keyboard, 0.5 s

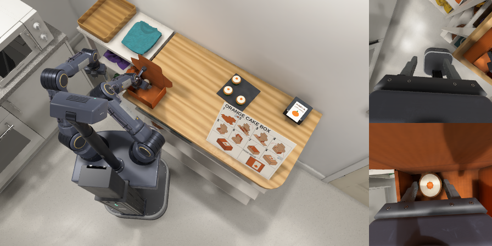R -253 1645 941, 25 90 36, 82 0 -57, 65. L -508 1534 922, 0 100 0, 100 0 -7, 66. Base. Camera 1671, 0 93 38, 100 0 0

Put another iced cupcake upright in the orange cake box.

R> r54 s5
